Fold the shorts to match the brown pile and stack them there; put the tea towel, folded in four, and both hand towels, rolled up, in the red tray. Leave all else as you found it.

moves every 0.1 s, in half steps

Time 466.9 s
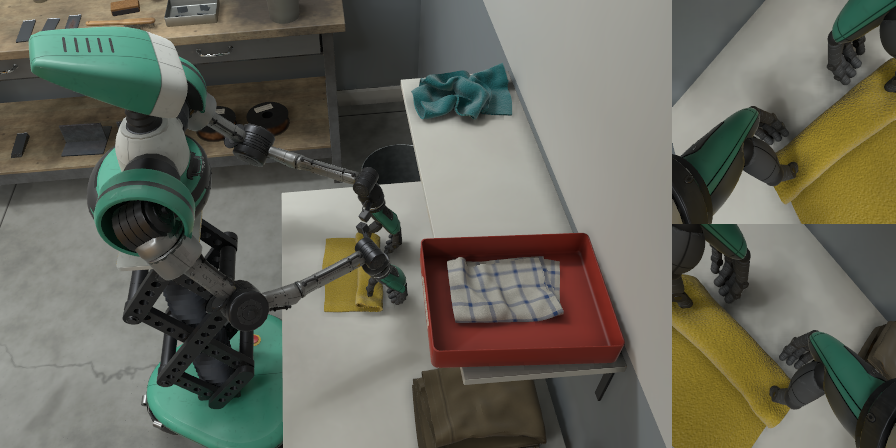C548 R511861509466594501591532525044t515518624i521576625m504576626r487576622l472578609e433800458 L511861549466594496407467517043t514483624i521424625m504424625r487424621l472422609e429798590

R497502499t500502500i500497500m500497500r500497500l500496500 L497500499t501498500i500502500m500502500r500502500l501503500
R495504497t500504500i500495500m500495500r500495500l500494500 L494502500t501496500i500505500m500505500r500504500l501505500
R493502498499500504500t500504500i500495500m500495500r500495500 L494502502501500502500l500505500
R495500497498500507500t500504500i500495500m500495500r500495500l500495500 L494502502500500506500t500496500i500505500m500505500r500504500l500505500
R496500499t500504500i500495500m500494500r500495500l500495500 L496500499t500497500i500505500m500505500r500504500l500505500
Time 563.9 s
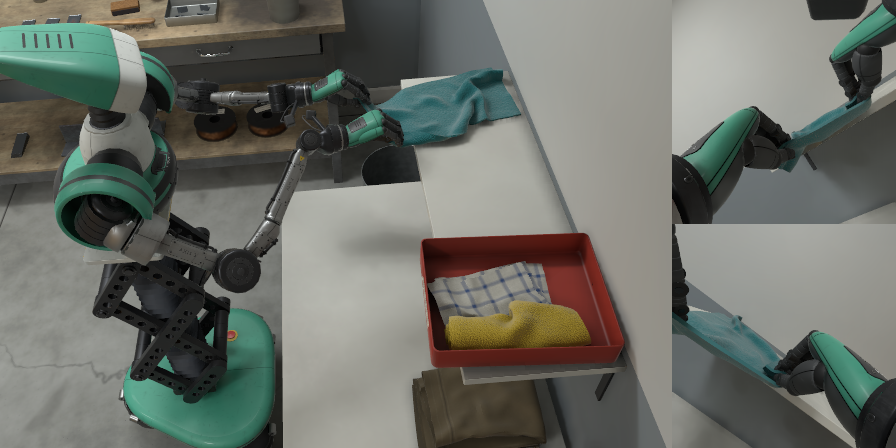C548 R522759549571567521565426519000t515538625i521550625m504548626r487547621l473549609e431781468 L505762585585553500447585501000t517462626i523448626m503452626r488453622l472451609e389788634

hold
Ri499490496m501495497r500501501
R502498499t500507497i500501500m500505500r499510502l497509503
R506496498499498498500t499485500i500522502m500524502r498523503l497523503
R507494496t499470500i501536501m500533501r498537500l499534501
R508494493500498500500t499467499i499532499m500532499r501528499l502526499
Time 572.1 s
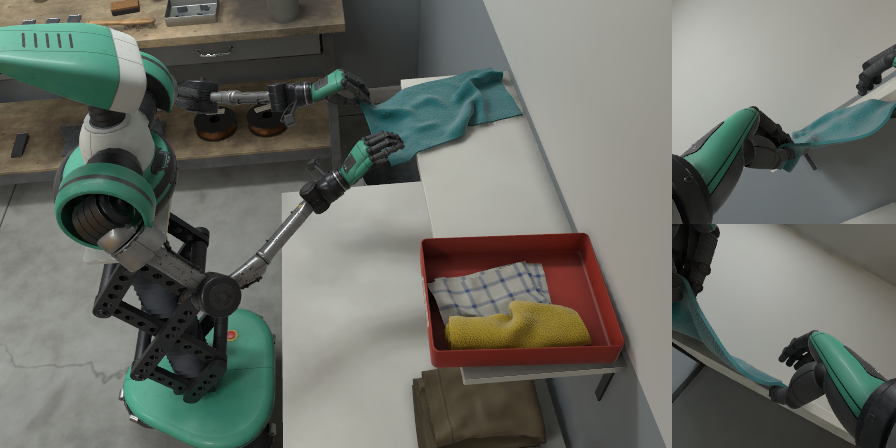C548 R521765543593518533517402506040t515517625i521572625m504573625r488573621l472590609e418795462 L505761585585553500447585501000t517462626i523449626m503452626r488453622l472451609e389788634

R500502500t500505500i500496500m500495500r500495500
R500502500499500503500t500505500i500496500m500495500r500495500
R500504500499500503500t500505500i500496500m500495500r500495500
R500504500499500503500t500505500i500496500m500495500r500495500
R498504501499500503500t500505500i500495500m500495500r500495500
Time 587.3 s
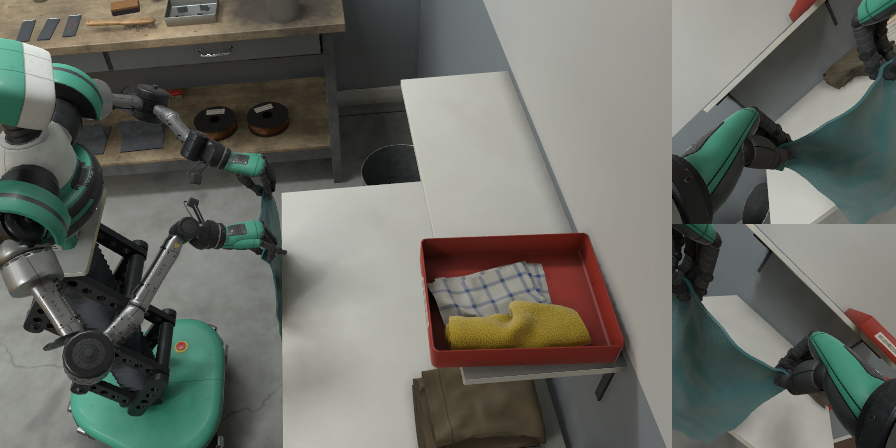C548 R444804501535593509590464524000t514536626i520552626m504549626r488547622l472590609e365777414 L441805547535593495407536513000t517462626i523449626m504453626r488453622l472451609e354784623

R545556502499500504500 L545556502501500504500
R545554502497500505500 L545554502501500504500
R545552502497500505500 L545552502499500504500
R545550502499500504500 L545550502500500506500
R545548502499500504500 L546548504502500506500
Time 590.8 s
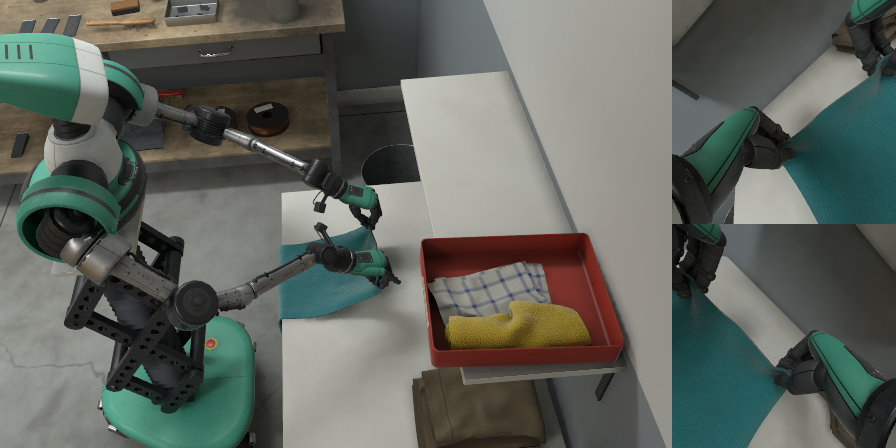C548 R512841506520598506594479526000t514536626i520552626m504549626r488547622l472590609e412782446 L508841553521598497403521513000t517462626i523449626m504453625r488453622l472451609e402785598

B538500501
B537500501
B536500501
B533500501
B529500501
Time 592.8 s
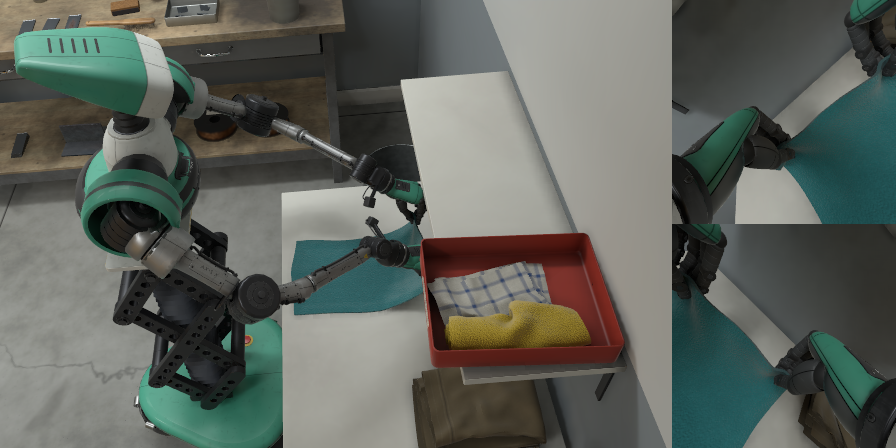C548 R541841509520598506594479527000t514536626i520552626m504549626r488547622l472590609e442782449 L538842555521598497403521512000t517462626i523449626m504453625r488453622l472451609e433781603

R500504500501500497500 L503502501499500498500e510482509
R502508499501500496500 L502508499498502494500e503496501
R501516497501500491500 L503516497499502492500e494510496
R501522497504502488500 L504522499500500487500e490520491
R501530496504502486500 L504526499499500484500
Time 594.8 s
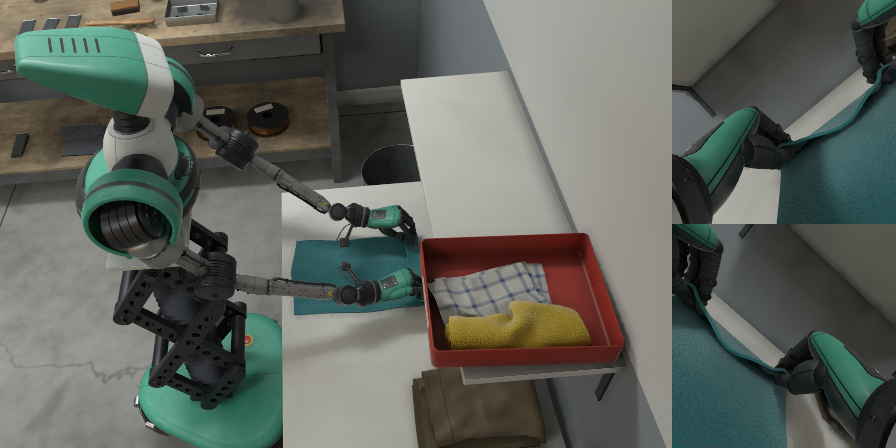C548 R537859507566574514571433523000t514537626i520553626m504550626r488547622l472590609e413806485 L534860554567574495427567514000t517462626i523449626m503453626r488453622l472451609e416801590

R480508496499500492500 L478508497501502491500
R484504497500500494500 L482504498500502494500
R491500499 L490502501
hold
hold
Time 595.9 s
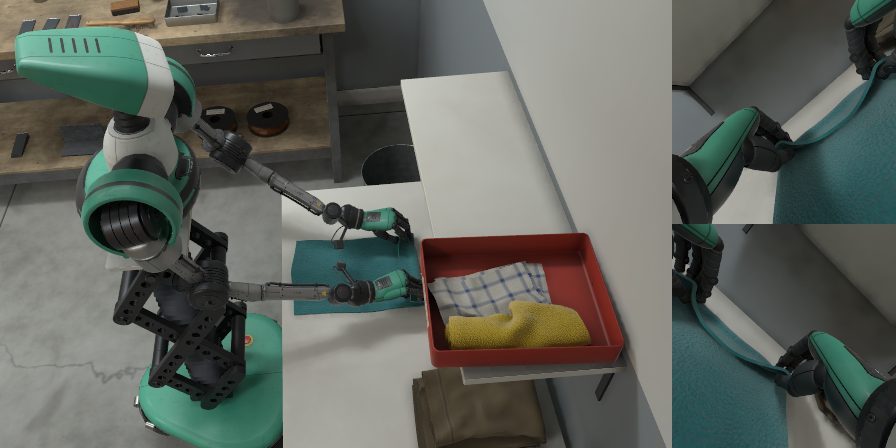C548 R533860507563577511573436524001t514538624i521555626m504553625r487553622l472584611e409809476 L530861553564577496424563515000t517461624i522445626m504448625r487446622l471446610e411804590

R492500501498502518500t500485500i500514499m500513500r499514501l501492499 L497492497499500517500t499516500i499486499m501487499l501486499
R490504501499500523500t500493500i500506499r500507500l500497499 L499492498500500519500t500508500i500493500m500492500r500494499
R492498503501500527500r501504500 L497494499499500523500t500502500i500498500
R494498500500500530500r501501499 L497496499497500528500
R497496503500500530500 L499496498498500530500i500501500
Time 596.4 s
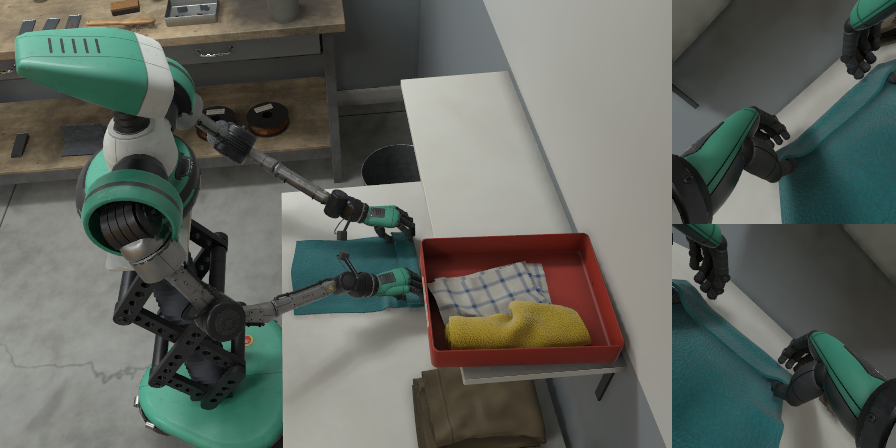C548 R531860507544589509586455523029t515525624i521569625m504569625r487569622l473572609e420803453 L528860552545589495412545514030t515476624i521430625m504431626r487431622l472428609e416800597

R501492504500500532500 L501492496498500532500
R506488504501500534500 L503490497497500535500
R508486506501500534500 L508486497497500535500
R510484505501502534500 L509484497497502535500
R511484507503502533500e549458513 L511484494494502534500
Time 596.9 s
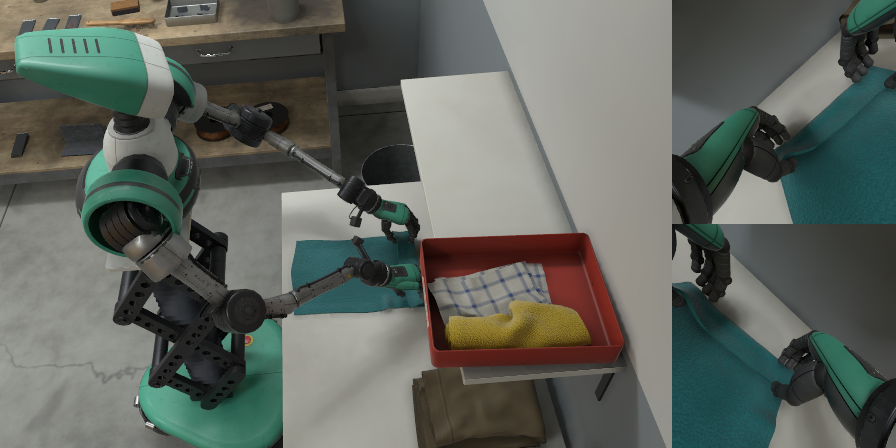C548 R531858508516598508596483523029t515525624i521569625m504569625r487570622l473572609e433792450 L528858552516598494402517514029t515475624i521431626m504431626r487431622l472428609e428788600

R513486506502500531500 L511488496496502531500
R510490505501500523500 L507492496497502522500
L503494497
hold
R498498501500500500500
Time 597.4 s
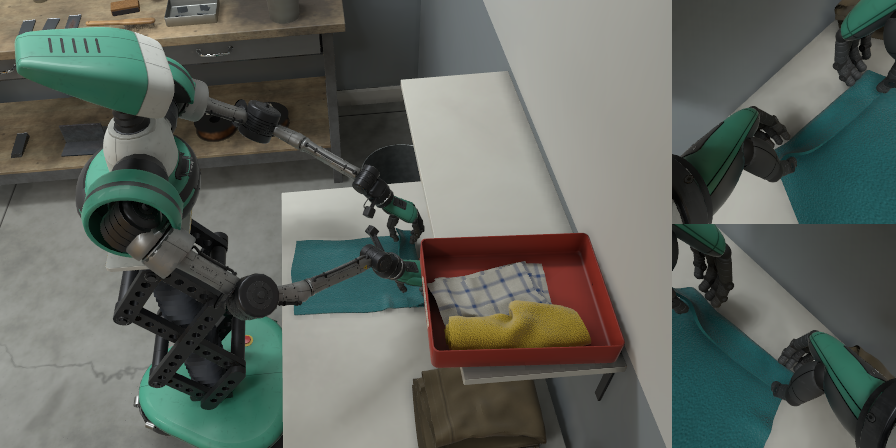C548 R532856509500600509597498523029t515525624i521569625m504569625r487570622l473572609e440786453 L530856551501600491401502515029t515475624i521431626m504431626r487431622l472428609e434783597

hold
R500498500
hold
hold
B503500500
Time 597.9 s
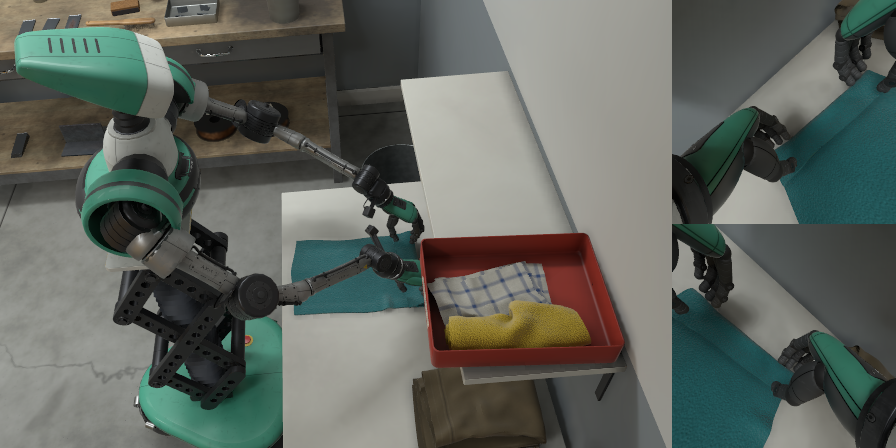C548 R532856509500600509597498523029t515525624i521569625m504569625r487570622l473572609e440786453 L530856551501600491401502515029t515475624i521431626m504431626r487431622l472428609e434783597

B509500500
B515500500
B515500500
B510500500
hold
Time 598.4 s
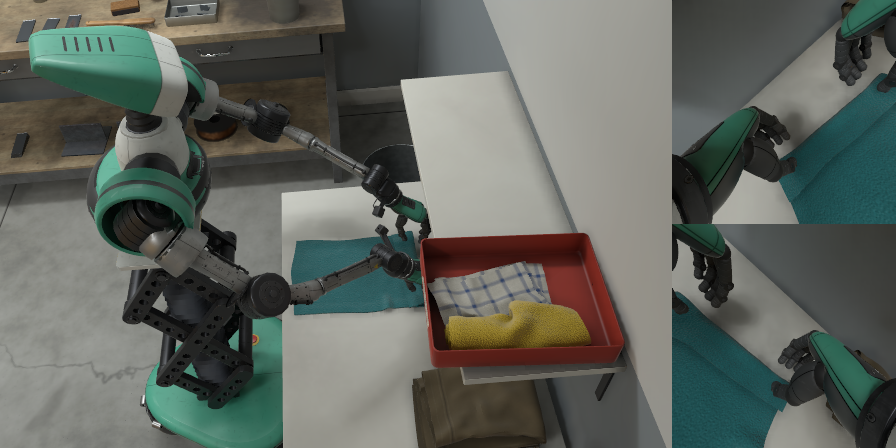C548 R539857510499600509597499523029t515525624i521569625m504569625r487570622l473572609e446786454 L536857552500600491401502515029t515475624i521431626m504431626r487431622l472428609e440783597

L491492499500500500500
hold
hold
hold
hold
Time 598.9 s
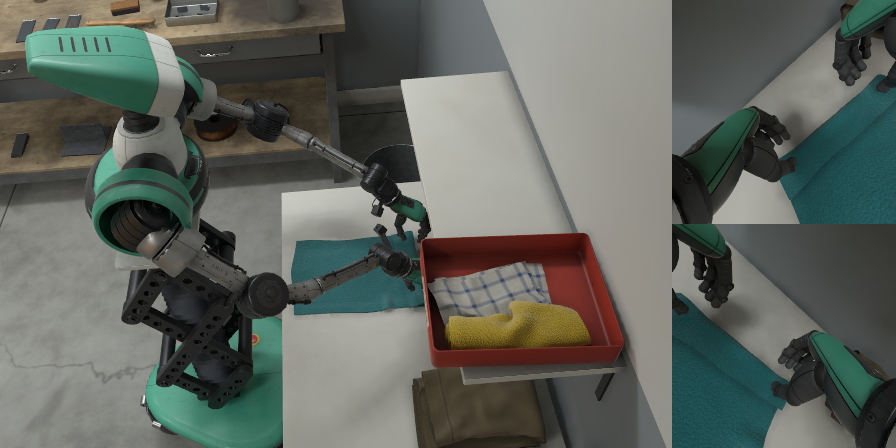C548 R538855510500600509597498523029t515525624i521569625m504569625r487570622l473572609e446786454 L535856551500600491401502515029t515475624i521431626m504431626r487431622l472428609e440783597

hold
hold
R498500501501500502500 L498500501501500502500
R500504500499500504500 L500506500499500504500
R502510499499498509500 L503510501501502508500
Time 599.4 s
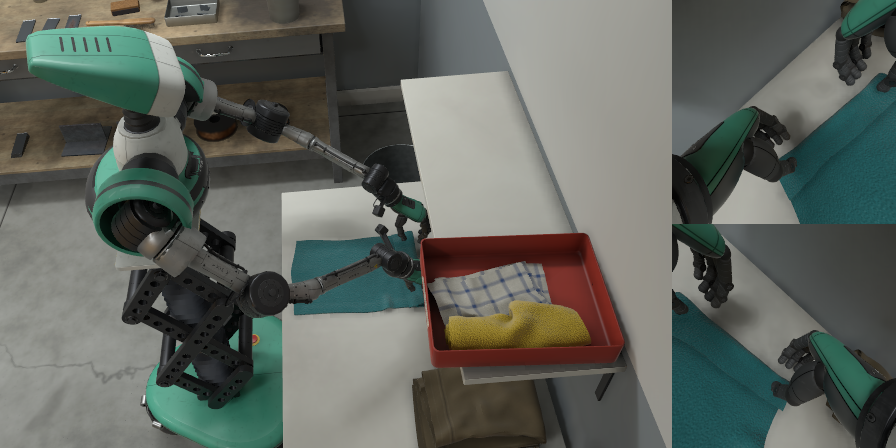C548 R538856510498600509597500523029t515525624i521569625m504569625r487570622l473572609e446786455 L535857551499600491401500515029t515475624i521431626m504431626r487431622l472428609e440783596

R502514499499498511500 L505512503501502510500
R502514499499500509500 L502512499501500508500
R500514500498500507500 L500514500500500506500
R500512500497500505500 L499514498500502506500
R500512500499500504500 L500514500502502506500
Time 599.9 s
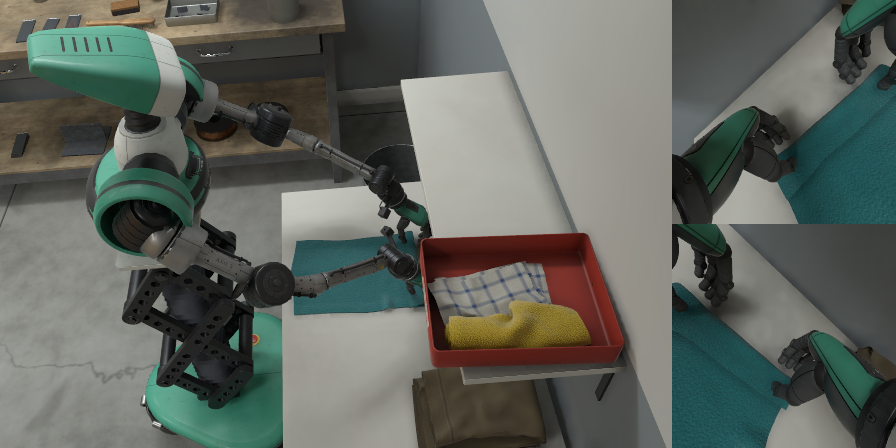C548 R538860510490599507597508524029t515525624i521569625m504569625r487570622l473572609e449785460 L536861552491599491402492516029t515475624i521431626m504431626r487431622l472428609e443781589

R500512500499498504500 L500512500501500504500
R500510500 L500508500501500504500
R501504502499500503500 L500504500
hold
hold
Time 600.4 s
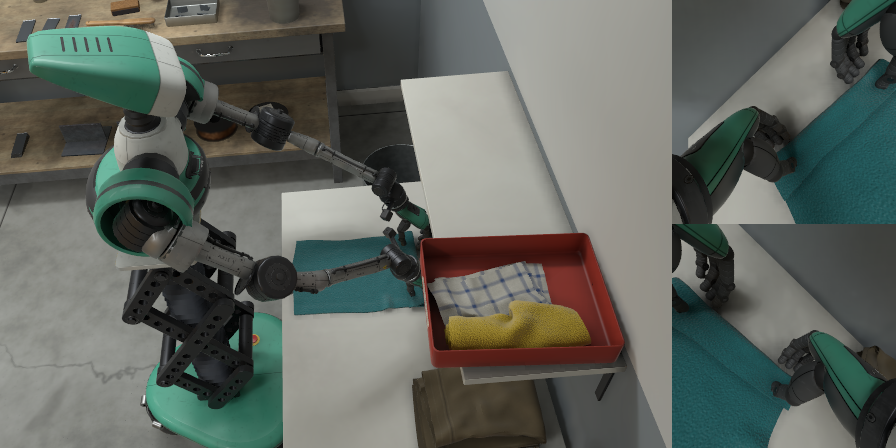C548 R538862510487599507596511524029t515525624i521569625m504569625r487570622l473572609e450784463 L536863552488599492402489516029t515475624i521431626m504431626r487431622l472428609e444781586

hold
R497502499t500505500i500496500m500495500r500495500l500495500 L498500501t500496500i500506500m500506500r500505500l501505500
R495502497499500503500 L494502500501500502500
R491502499i500496500m500495500r500495500l500495500 L492502501i500506500m500506500r500505500l500505500
R491500499501500497500t500504500i500496500m500495500r500495500l500495500 L492498503499500498500t500496501i500506500m500506500r500505500l500505500
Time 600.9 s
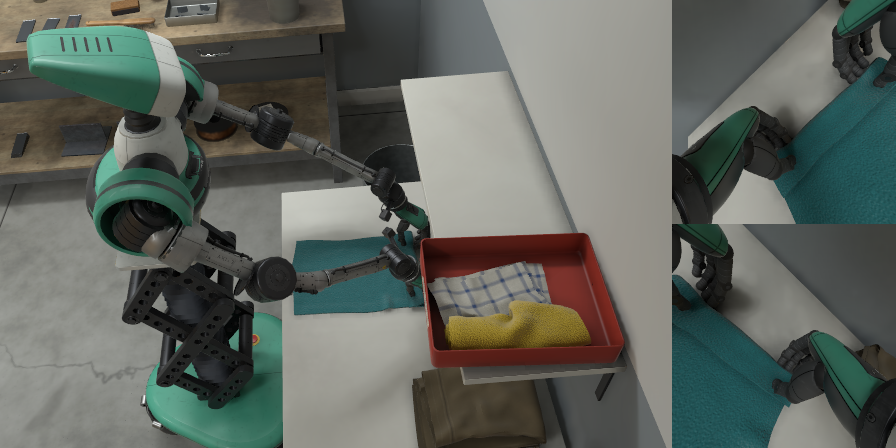C548 R537862510487599506596512524020t515529624i521565625m504564625r487564622l472567609e449784463 L535863552488599492402489516019t515471624i521437626m504437626r487436622l472434609e444781587

R490500497503500490500t500504500i500496500m500495500r500495500l500495500 L492496503499498490500i500506500m500506500r500505500l500505500
R489498498505502484500i500496500m500495500r500495500l500495500 L491496503497498484500t500496500i500506500m500506500r500505500l500506500
R489496498505502477500t500504500i500496500m500495500r500495500l500495500 L489496504497498478500t500493499i500507499m500506499r500505500l500506500
R487498498506502473500t500504500i500496500m500495500r500495500l500495500 L487498504495498474500t500493499i500507499m500506499r500505500l500506500
R487498498506502475500t500504500i500495500m500495500r500495500l500495500 L488498502495498474500i500507500m500506500r500505500l500506500
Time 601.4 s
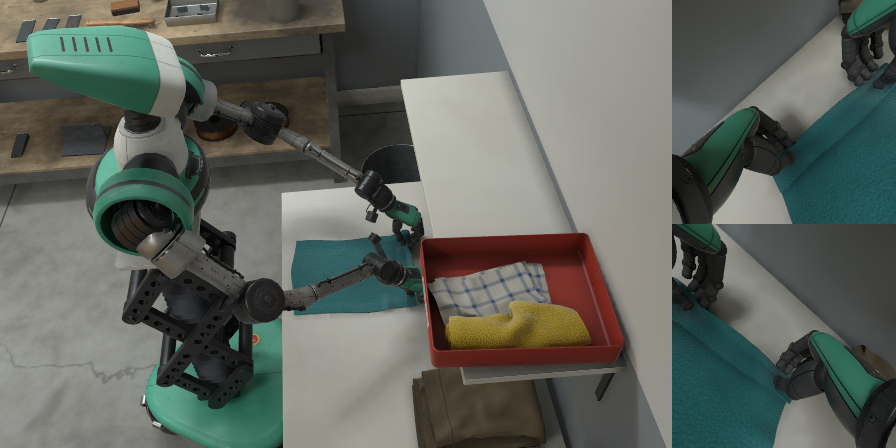C548 R535862509505599511597492523008t515535624i521559625m504557626r487557622l472559609e443789453 L532862552506599490401507514006t516466625i521446626m503445626r487444622l472443610e437786598

R489498498505502477500t500504500i500495500m500494500r500494500l500494500 L492498501494498477500t499495500i500506500m500506500r500505500l500506500
R495498497505502484500t500504500i500495500m500494500r500494500l500494500 L494498502496498482500t499494500i500507499m501507499r500505500l500506500
R497498499504502488500t500505500i500494500m500494500r500494500l500494500 L497498503498498488500m501507499r500506500l500506500
Rt500506500i500493500m500493499r500495500l501495500 Lt500490497i499507498m501505498r500505500
Rt500507500i500492499 Lt500484495i498511496m500506497
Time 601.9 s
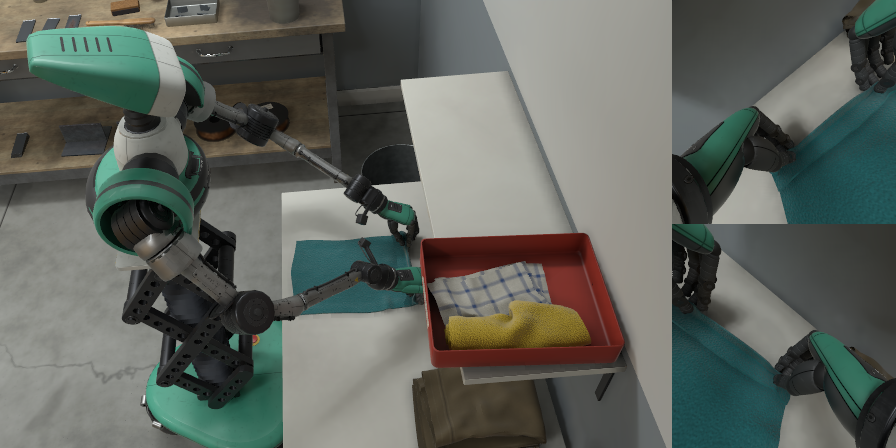C548 R534861509517598514596481521002t515536626i521555627m503552627r487548622l472550610e437794449 L532861552518598488403519513002t516466626i522448626m504450627r487452622l472451610e431791602

Rt500505499m501496498 Lt501479493i498513495m500507496
Rt500512496i499492497m501493497 Lt501479493
Rt501518494i499490496m501492496
Rt501522493i498489496m501491496
L500500500
R502496499499500498500 L502496499
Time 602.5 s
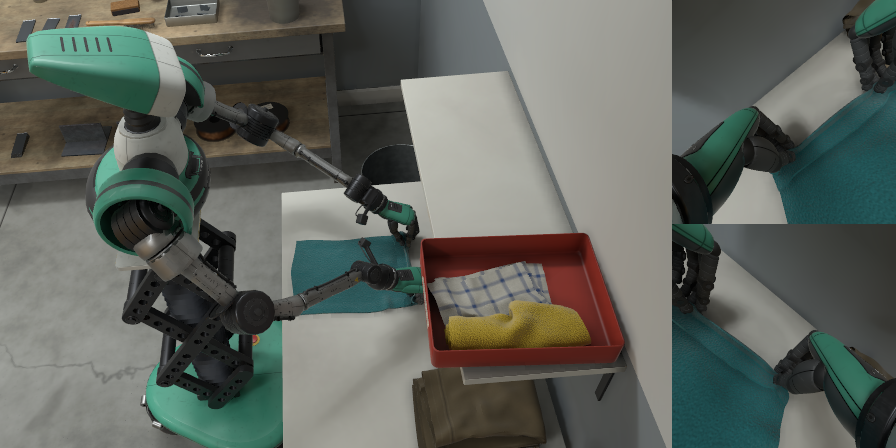C548 R534861509516598514596481521000t515536626i521552626m503551627r487547622l473549609e437794449 L532861552517598488403519513001t516465626i522449626m503451626r487452622l472451610e431791602

R504492501 L504492501501500497500
R506486500499500496500i500489496 L507486502503500495500
R506482500498500494500 L504482501502498493500
R503478501499500490500 L503478501501498491500
R498478501497500486500t501521492 L500478500502500489500e491502511
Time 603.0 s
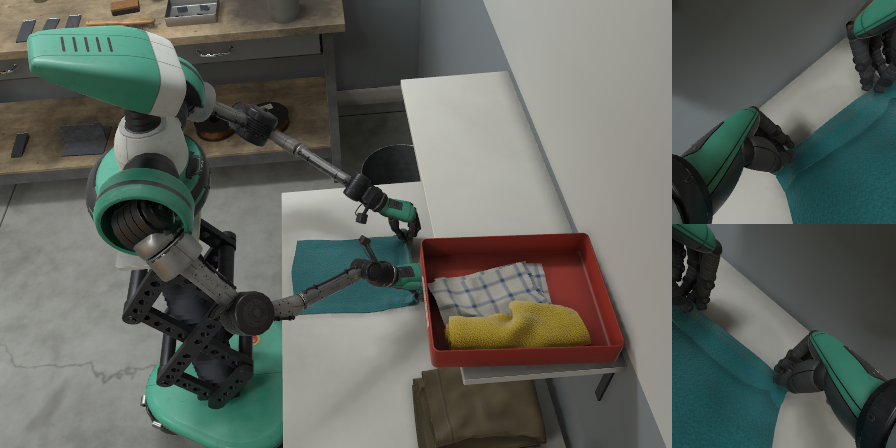C548 R535857509521597513595476521000t516537626i522552626m503551627r487547622l473549609e436794448 L533857552522597489404524512001t516465626i522449626m503451626r487453622l472451610e430791603

R496480501497500484500 L497482499503500484500e487508511
R494486500499500484500e482512491 L494486500502498482500
R489492499498500482500e474516492 L487492500502498482500
R481496500498500482500 L483496499504500482500
R477500501498500482500 L477500501504500480500
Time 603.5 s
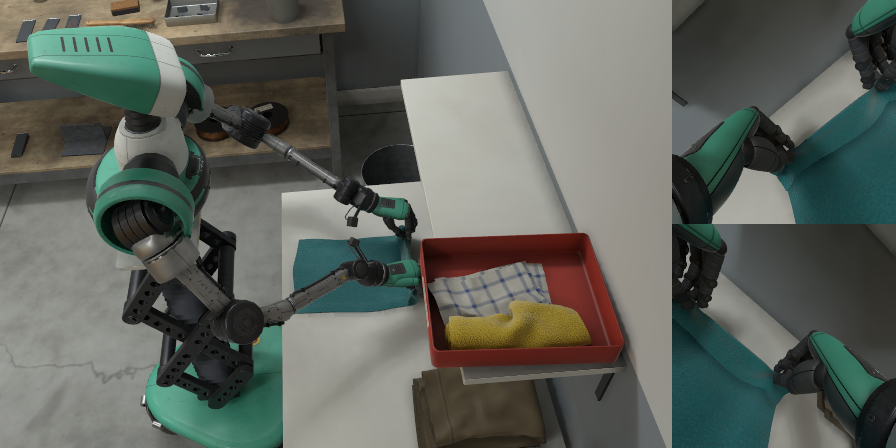C548 R534854509535593511591464521000t516537626i522551626m503550627r487547622l473549609e430798446 L532854552535593492408536513000t516465626i522449626m503450626r487453622l472451610e424795605

R477502499500500481500 L475502500502500480500
R477506501500500481500 L477506499502500482500
R477510501498500482500 L478510499502500482500
R479512501498500482500 L480514498502500482500
R478514499499500484500 L480516498503500484500
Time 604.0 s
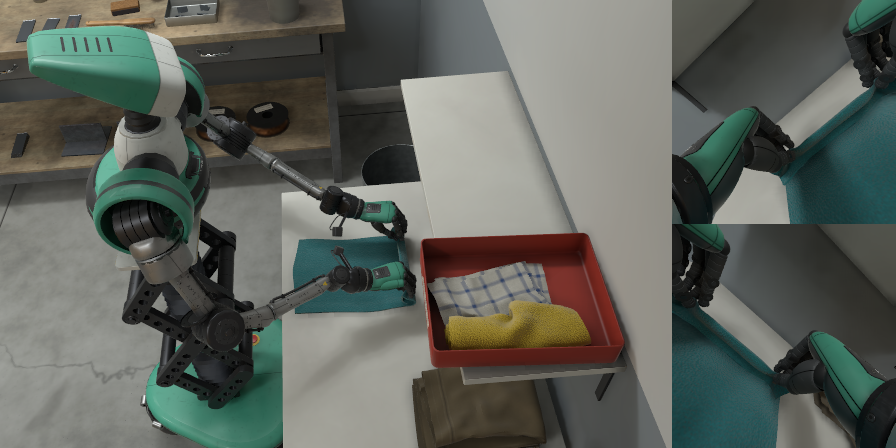C548 R528855509552585510582448521000t516537626i522552626m503550627r487547622l473549609e418805449 L526855552552585495416552514000t516465626i522449626m503450626r487453622l472451610e412803603

R480516498499500485500 L478516499502500487500
R481514500500500487500 L479514501502500487500
R481514500499500490500 L481514500502500489500
R483514499499498490500 L483514499501500491500
R487512500499498492500 L487512500502500493500
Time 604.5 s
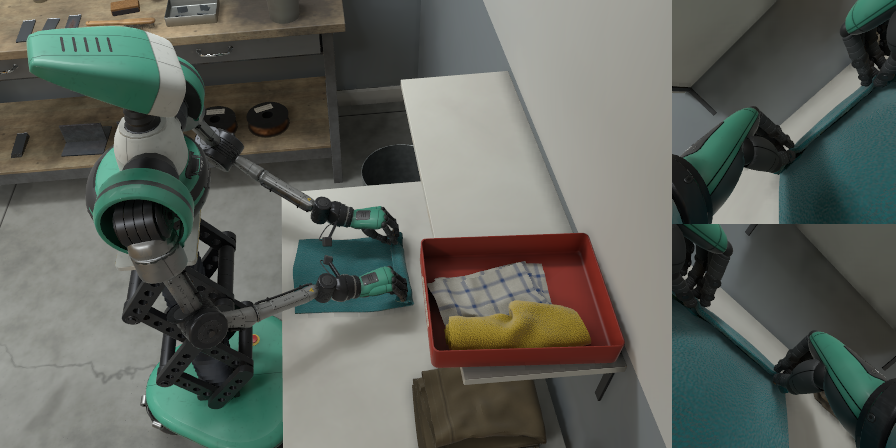C548 R524859508561579510576439522000t516537626i522552626m503550627r487547622l473549609e407810455 L521859551561579496422561516000t516465626i522449626m503450626r487453622l472451610e404808597

R490510501498500494500 L492510501500500494500
R496504499 L496506499
hold
hold
hold
hold
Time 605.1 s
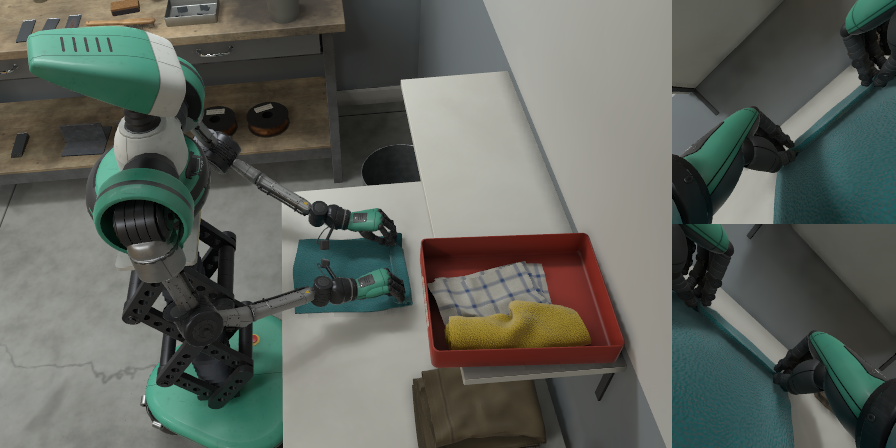C548 R522860508563577509574437523000t516537626i522552626m503550627r487547622l473549609e405811457 L520860551563577496424563516000t516465625i522449626m503450626r487453622l472451610e402809596

R498496501499502509500t500521493i498490496m501493496 L497498499503498509500t500481493m501506497l500499500
R497494503498502518500t500512496i499499500m501500498r500506500l499505500 L497494497505498520500t500489496i499504498m501499499r500494500l500495500
R497492503498502524500t499497498i499509500m501511499r499515500l499512501 L497494497502498525500t499502498i499490501m501489500r499483502l499487501
R496494501497502528500t499488499i500516500m501516499r499518500l499520500 L497494497501500527500t499510499i499483501m501486500r500483500l499480501
R496496499500500530500t499486499i500516498r501513500l500517500 L497494497498500530500t499512499i499483499m501482500l500486500
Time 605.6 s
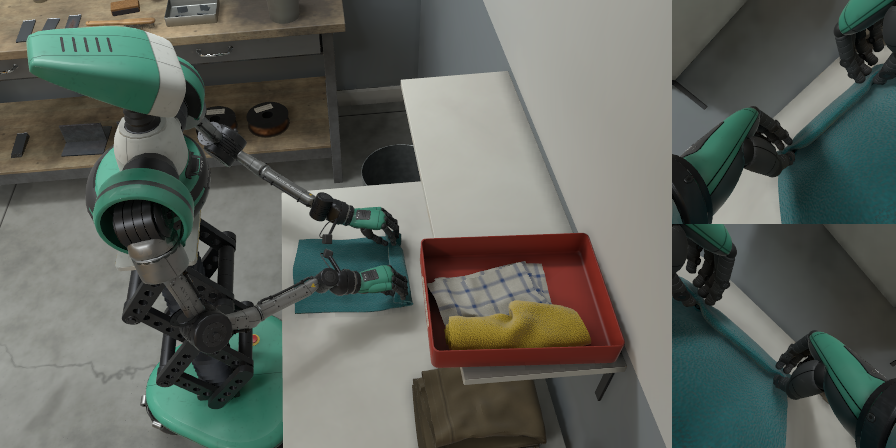C548 R521859509547588506585453522015t515532624i521562626m504562626r486562622l472564610e411808450 L518860551547588498413547516016t515469624i521437627m504439626r487437622l471436611e406806601

R496496499502500531500m500511499r501509500l501510499 L497492499496500531500t499511500m500487498r501493499l500490499
R497492499502500531500t500496500i500504500m500505500r501505500l501505499 L497492499495500529500t500504500i500496499m500494499r500495499l501495499
R500490500501500529500 L501490497495500529500r500496500
R506488500501500529500l500501500 L506488498495500529500i500501500m500501500
R511486501502500531500 L511486501498500530500m500501500
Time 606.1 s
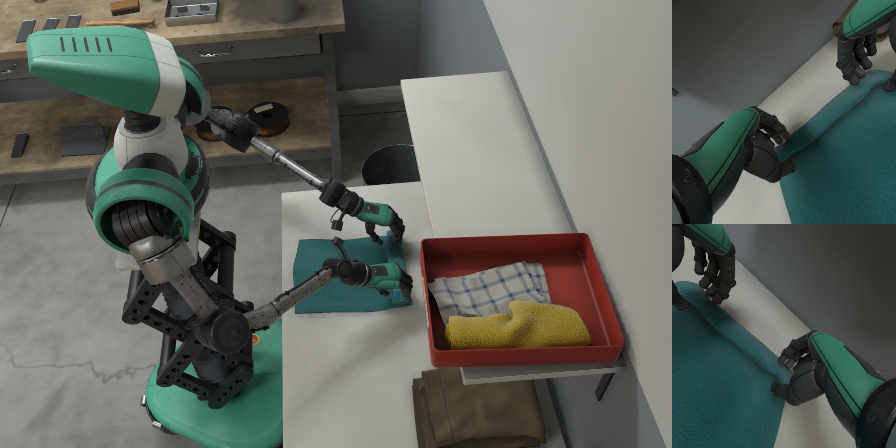C548 R520858509524597507594475522030t515524625i521569626m504569626r488569622l473572609e422801444 L518858551525597494404525514030t515476624i521431626m504430625r487431622l472429610e416799607

R515484499501500534500 L515484501498502532500e554464503
R519484500501500534500 L518482498496502533500e556462496
R526488502500498532500 L523488501498502532500
R530492502500498530500 L527494499498502530500
R530498502498498526500 L529498499499502528500
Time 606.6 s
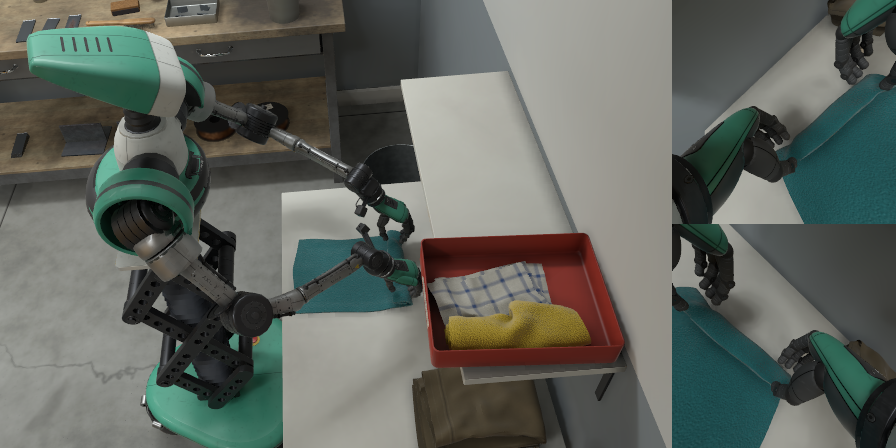C548 R526855509493600507597506524030t515525625i521569626m504569626r488569622l472571609e436794448 L523855551493599492401494515030t515476624i521431625m504431625r487431622l472429610e430791604

R526502502499500522500 L525502500499502523500
R515504501500500513500 L515502499500502513500
R504500501499500504500
hold
hold
